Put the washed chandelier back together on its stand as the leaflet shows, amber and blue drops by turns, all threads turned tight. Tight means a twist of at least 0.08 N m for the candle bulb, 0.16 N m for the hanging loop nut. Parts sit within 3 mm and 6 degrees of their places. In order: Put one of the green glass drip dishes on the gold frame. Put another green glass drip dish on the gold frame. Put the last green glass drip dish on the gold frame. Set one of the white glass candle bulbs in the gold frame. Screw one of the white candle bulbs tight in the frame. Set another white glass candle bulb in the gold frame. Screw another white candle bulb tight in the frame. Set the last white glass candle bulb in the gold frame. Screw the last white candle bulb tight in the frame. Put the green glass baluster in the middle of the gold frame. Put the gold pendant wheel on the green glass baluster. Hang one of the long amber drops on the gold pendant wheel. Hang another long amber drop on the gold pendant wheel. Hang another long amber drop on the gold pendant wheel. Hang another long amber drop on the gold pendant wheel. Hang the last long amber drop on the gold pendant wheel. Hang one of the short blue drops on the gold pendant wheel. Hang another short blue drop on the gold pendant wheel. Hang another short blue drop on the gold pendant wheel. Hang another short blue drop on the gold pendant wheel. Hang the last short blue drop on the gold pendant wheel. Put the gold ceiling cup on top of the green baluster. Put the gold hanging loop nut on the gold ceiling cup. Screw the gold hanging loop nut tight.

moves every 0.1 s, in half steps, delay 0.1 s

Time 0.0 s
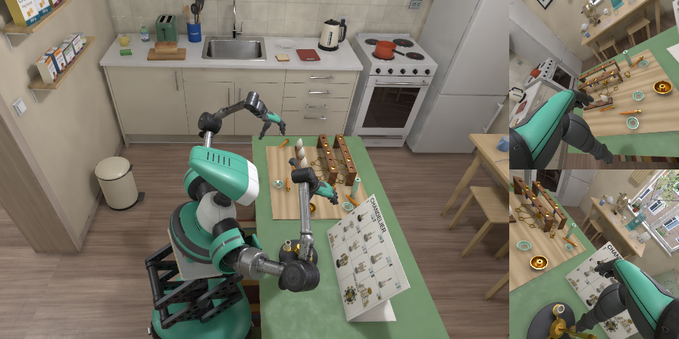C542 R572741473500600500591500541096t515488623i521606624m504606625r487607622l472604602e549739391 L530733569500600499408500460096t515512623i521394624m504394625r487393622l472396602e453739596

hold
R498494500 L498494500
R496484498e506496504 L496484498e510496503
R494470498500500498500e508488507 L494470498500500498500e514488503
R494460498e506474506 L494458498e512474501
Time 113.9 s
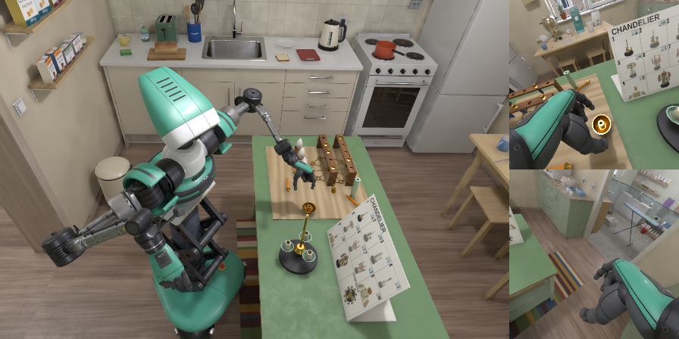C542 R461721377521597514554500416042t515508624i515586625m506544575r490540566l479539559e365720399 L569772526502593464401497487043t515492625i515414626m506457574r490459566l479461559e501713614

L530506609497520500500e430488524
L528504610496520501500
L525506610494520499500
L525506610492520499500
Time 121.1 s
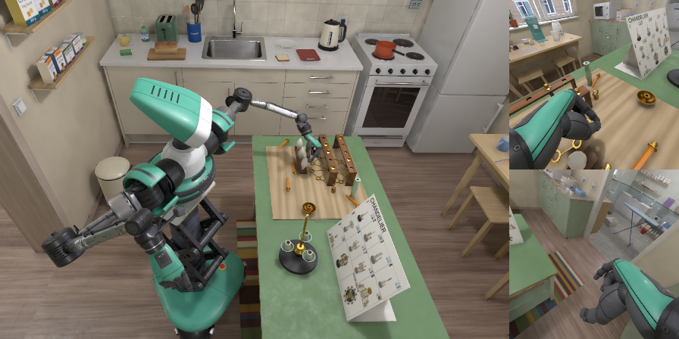C542 R461721377521597514554500416042t515508624i515586625m506544575r490540566l479539559e365720399 L584782584482587453406500535000t514458624i517449625m506456568r490460560l479461555e491717618

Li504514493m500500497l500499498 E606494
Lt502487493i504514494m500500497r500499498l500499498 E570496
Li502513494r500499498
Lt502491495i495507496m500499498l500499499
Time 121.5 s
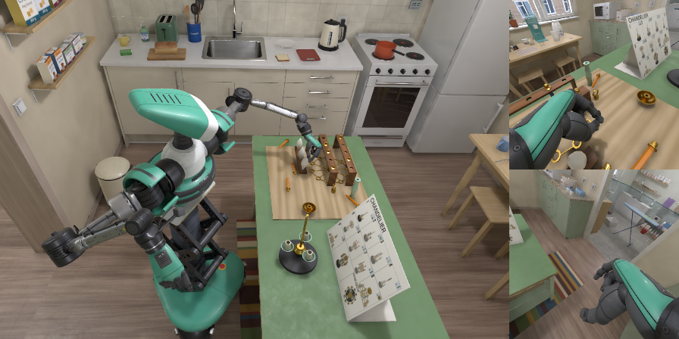C542 R461721377521597514554500416042t515508624i515586625m506544574r490540566l479539559e365720399 L584782584482587453406500535000t513451619i524457622m507456564r490459557l479459552e491717618

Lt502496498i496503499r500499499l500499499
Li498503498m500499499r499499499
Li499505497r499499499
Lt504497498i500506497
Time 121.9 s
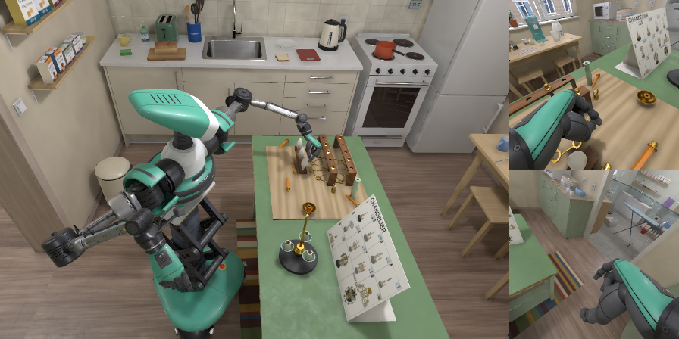C542 R461721377521597514554500416042t515508624i515586625m506544574r490540566l479539559e365720399 L584782584482587453406500535000t511450618i522456622m506455563r490458556l478458551e491717618

Li500504498
L497496505t503502500i499500500m500500501r500500501l500501501
L494490513501498498500t501520505i496485505m500501505r501502503l501502503
L488492528503496500500t500536505i496468506m500501506r500502506l501501505
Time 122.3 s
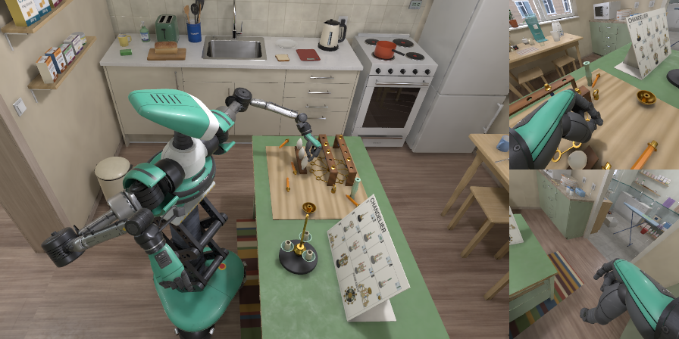C542 R461721377521597514554500416042t515508624i515586625m506544574r490540566l479539559e365720399 L583782585483587454406500535000t512453618i522455623m506455564r490458557l478459552e489717618

L485498541503496500500t500537504i498462505m500502508l501502506
L487510557498494499500t501526501i498473501m500501507l500501505
L490520566494492498500t501511500i497486499m500500505r500500502l500501504
L496526568490490500500i497496499r500500502l500500502
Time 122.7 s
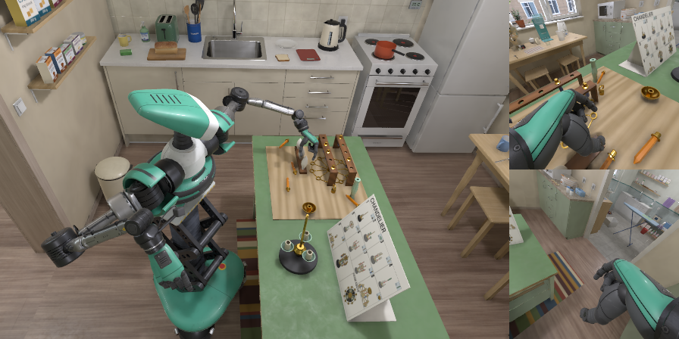C542 R461721377521597514554500416042t515508624i515586625m506544574r490540566l479539559e365720399 L581783595486587452405501531038t513490623i518417627m506457573r490460562l478461558e486718619

L500526559488492504500t501500501i497499499
L503522544488494504500t501499501i499501499r500500502
L502516531492496501500i499501499r500500502
L503510520494498501500
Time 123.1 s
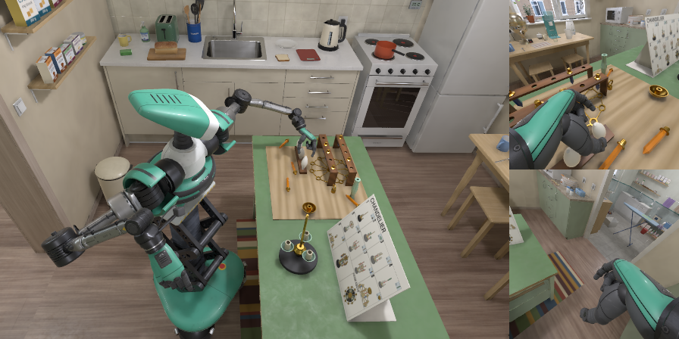C542 R461721377521597514554500416042t515508624i515586625m506544574r490540566l479539559e365720399 L581787604486583446404501526038t514490624i516417626m506457574r490460565l478461559e489719618

Lt501499500
Li500501500
hold
Lt500499501
hold
Lt500499500
hold
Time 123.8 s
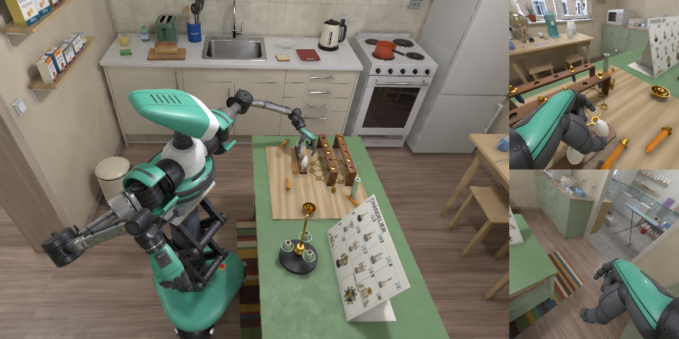C542 R461721377521597514554500416042t515508624i515586625m506544575r490540566l479539559e365720399 L581788606486582444403502526035t515487624i516418626m506457574r490460566l478461559e491720618

hold
L500488503
L498476506
L493464510500498500500
L484456508499498502500
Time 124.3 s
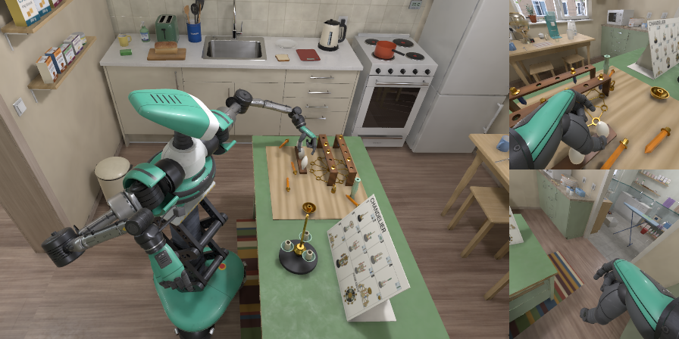C542 R461721377521597514554500416042t515508624i515586625m506544574r490540566l479539559e365720399 L581784607487582444403502525035t515487624i516418626m506457574r490460566l478461559e489719618

L472458505497498500500
L464466502496498502500
L467478498496498502500
L475488497
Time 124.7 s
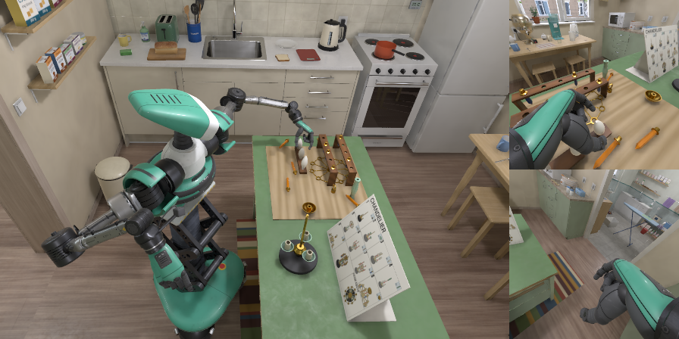C542 R461721377521597514554500416042t515508624i515586625m506544574r490540566l479539559e365720399 L575777607487581442403501524035t515487624i516418626m506457574r490460566l478461559e481718620

L487496498497500500500
hold
hold
hold
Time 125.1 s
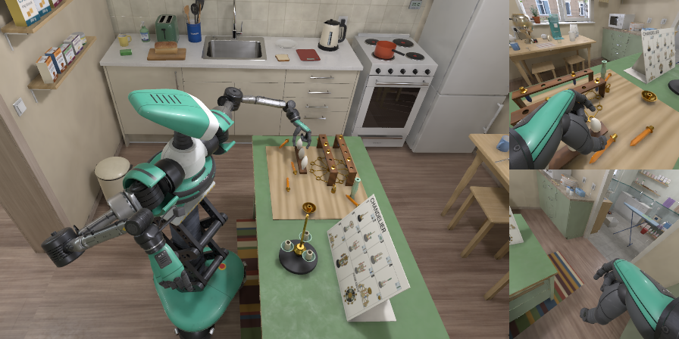C542 R461721377521597514554500416042t515508624i515586625m506544575r490540566l479539559e365720399 L573777607487580441403501523035t515487624i516418626m506457574r490460566l478461559e479718621

B496504493
B488511482
B480518469
B474524460
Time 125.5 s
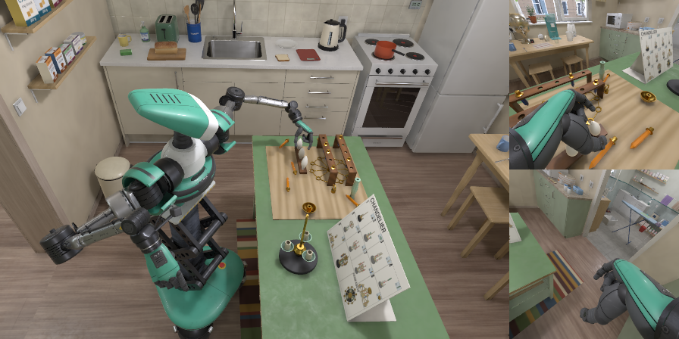C542 R456722379521597514551501414042t515508624i515586625m506544575r490540566l479539559e361720403 L576776605485580442404501527035t515487624i516418626m506457574r490460566l478461559e481718622

B470529453
B468531450
B469529451
B473526456
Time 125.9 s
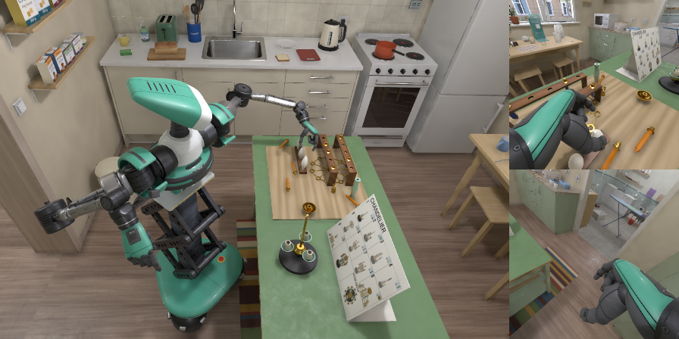C542 R431721397523597510538500408042t515508624i515586625m506544575r490540566l479539559e341720435 L583777603477580444409501541035t515487624i516418626m506457574r490460566l478461559e493718633

B478520465
B486513478
hold
hold
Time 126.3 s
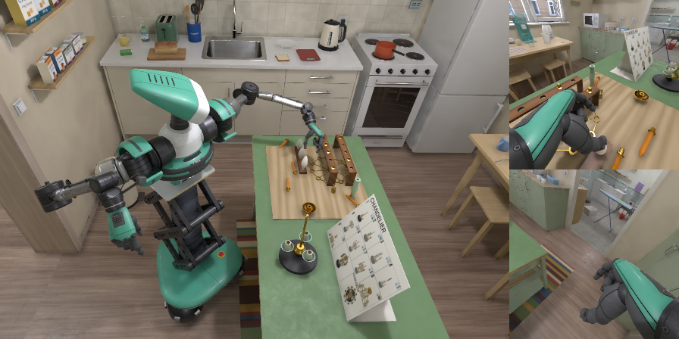C542 R421721406524597508532500405042t515508624i515586625m506544575r490540566l479539559e334720449 L587777601473580446412501547035t515487624i516418626m506457574r490460566l478461559e499718636

hold
hold
hold
hold
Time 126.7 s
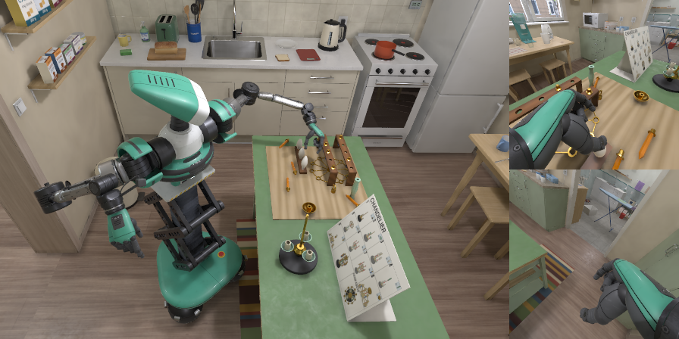C542 R422721405524597508532500405042t515508624i515586625m506544575r490540566l479539559e334720449 L587777600473580446412501547035t515487624i516418626m506457574r490460566l478461559e499718636

hold
hold
L488498498499500502500
L476500501497498501500
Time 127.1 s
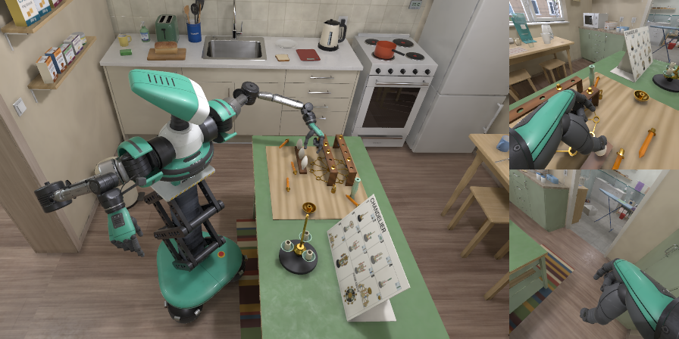C542 R422721405524597508532500405042t515508624i515586625m506544575r490540566l479539559e334720449 L587777600472580446412501547035t515487624i516418626m506457574r490460566l478461559e499718637

L469510507495498502500e472510511
L471522508494498504500e476520508
Re499500502 L483538506493498506500e494528500
L495548507494498504500e508530495
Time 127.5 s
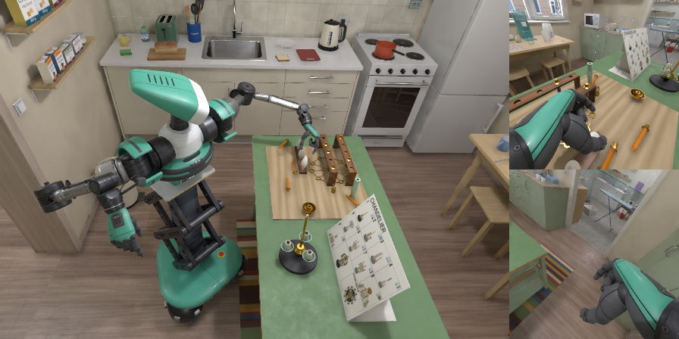C542 R421721405524597508532500405042t515508624i515586625m506544575r490540566l479539559e334720449 L581781601471577443411500545035t515487624i516418626m506457574r490460566l478461559e494721638

L503542503497500503500e512528492
L502532501e511526494
L500516500e503512497
L499508502500500500500
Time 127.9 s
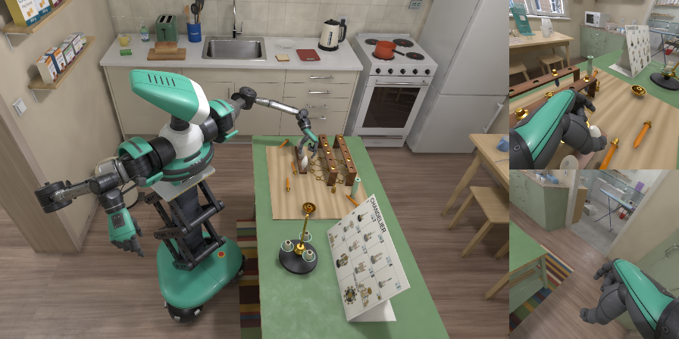C542 R422721405524597508532500405042t515508624i515586625m506544575r490540566l479539559e334720449 L581788601470576442411500545035t515487624i516418626m506457574r490460566l478461559e496726637

hold
hold
hold
L498506499499494502500
L497514501499490502500
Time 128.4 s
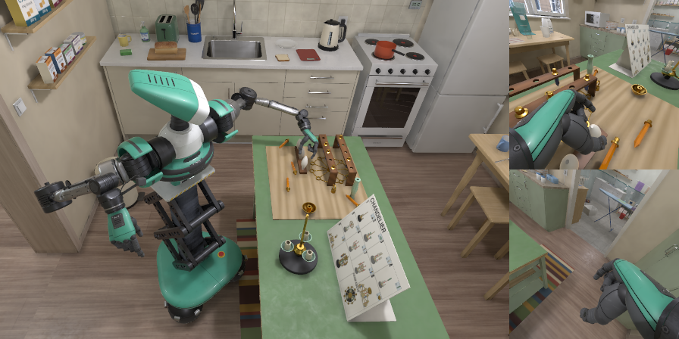C542 R422721405524597508532500405042t515508624i515586625m506544575r490540566l479539559e334721449 L582788602470575441411500545035t515487624i516418626m506457574r490460566l478461559e496726637

L497526503499484504500
L497536503500482504500e484518502
L497544501500484504500e487528499
L499546502
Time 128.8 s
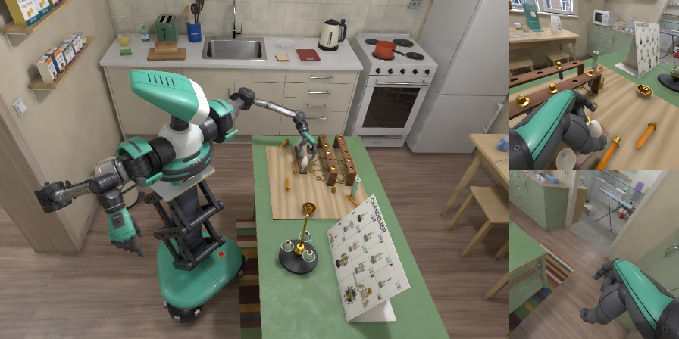C542 R422721405524597508532500405042t515508624i515586625m506544575r490540566l479539559e334720449 L581794602475574438406497535035t515487624i516418626m506457574r490460566l478461559e493729637

L499540502500496500500
L500528500e502520494
L500516500e501514496
Le501508498
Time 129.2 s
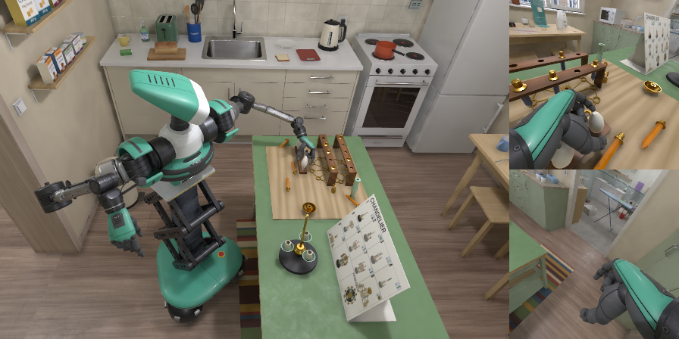C542 R422721405524597508532500405042t515508624i515586625m506544575r490540566l479539559e334721449 L581801602476574437405497533035t515487624i516418626m506457574r490460566l478461559e494733636

hold
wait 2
Lt500495500i499504499
hold
Li500505499
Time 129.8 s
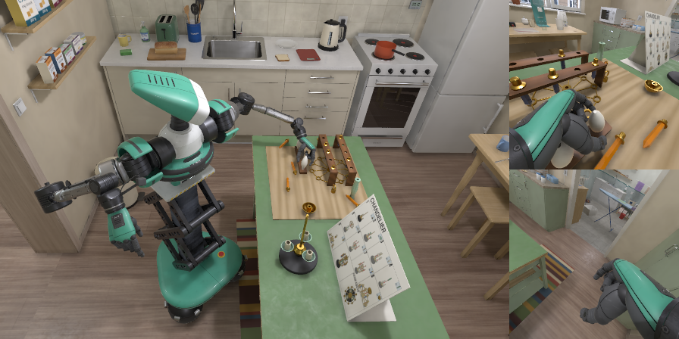C542 R422721405524597508532500405042t515508624i515586625m506544575r490540566l479539559e334721449 L581801602476574437405497533032t515485624i515420625m506457574r490460566l478461559e494733636

Lt500496500i500505500
hold
Lt500497500i500504500
Lt500497500i500504500
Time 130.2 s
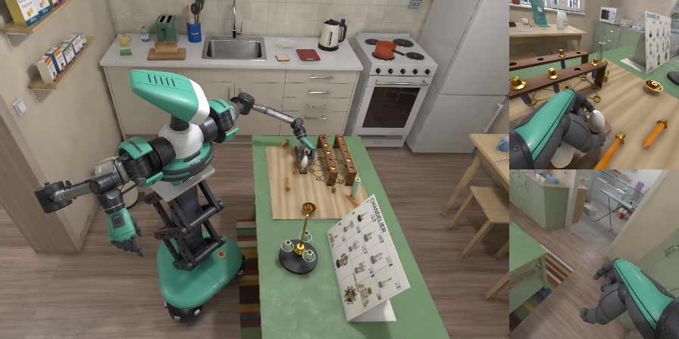C542 R422721405524597508532500405042t515508624i515586625m506544575r490540566l479539559e334721449 L581801602476574437405497533026t515481624i515425625m506457574r490460566l478461559e494733636

Lt500497500i500504500
Lt500496500i500504500
Lt500496500i500504500
Lt500496500i500504500
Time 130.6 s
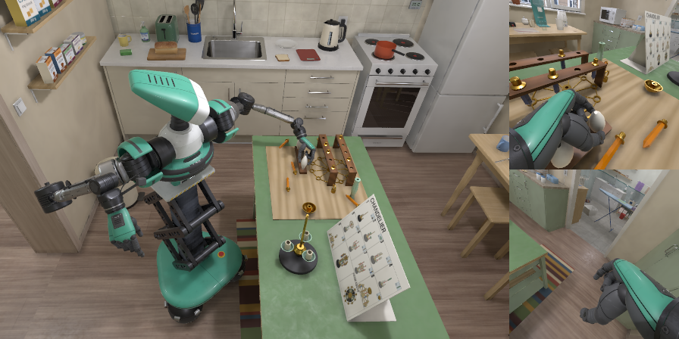C542 R422721405524597508532500405042t515508624i515586625m506544575r490540566l479539559e334721449 L581801602476574437405497533020t515478624i515429625m507457574r490460566l478461559e494733636

Lt500497500
Lt500491498i501509498m500500498r500500498l501500498
Lt501485496i502515496m500500497r500500497
Lt501484496i502516496m500500497l501500497
Lt501482496i502517496m500500497r500500497
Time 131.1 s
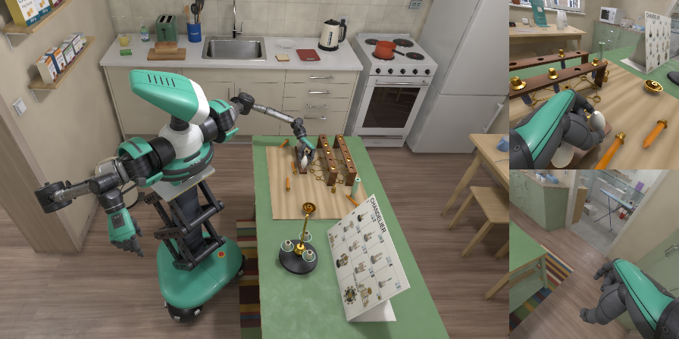C542 R422721405524597508532500405042t515508624i515586625m506544575r490540566l479539559e334721449 L581801602476574438405497533017t515476624i515432625m507456571r490460563l479461557e494733636

L500494500t501483496i502517495m500500497r500500497l501500498
L501482503m500500497l500500498
L505468504m500500497r500500497l500500498
L507454505
